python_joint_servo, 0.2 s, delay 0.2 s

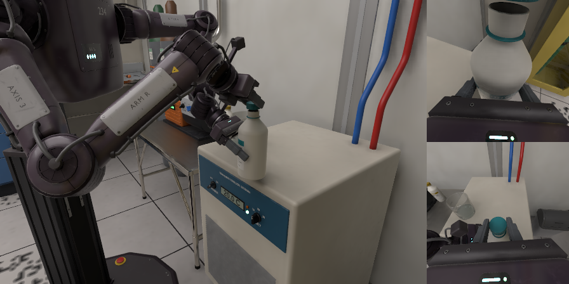R joints 33 16 -34 110 -62 -43 -116, 513 88 1027, 47 67 -57, 82 -57 0, 36. L joints 93 43 -144 117 23 -44 -87, 513 90 883, 77 -36 -53, -42 -91 0, 82. Torso joints 743. Camera 549 -612 1184, -20 91 -36, 98 20 -3
right.servo_j([0.577, 0.284, -0.601, 1.927, -1.087, -0.743, -2.021])
right.gripper.move(0.036)
left.servo_j([1.618, 0.745, -2.511, 2.049, 0.403, -0.760, -1.523])
left.gripper.move(0.082)
torso.move(0.743)

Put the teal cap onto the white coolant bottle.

right.servo_j([0.548, 0.300, -0.618, 1.921, -1.027, -0.735, -2.075])
right.gripper.move(0.001)
left.servo_j([1.619, 0.747, -2.513, 2.052, 0.409, -0.761, -1.528])
left.gripper.move(0.072)
